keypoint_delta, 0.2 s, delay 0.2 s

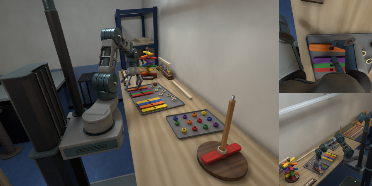R -77 450 1143, 0 100 0, 88 0 -48, 148, tips 0 -126 136, 41 0 158, 0 41 158, -125 0 136. Base. Camera 498, -3 42 91, 100 8 0

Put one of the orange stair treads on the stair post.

R499522500499500505502500493t500501500i500500500m500500500r499500499 B500500500
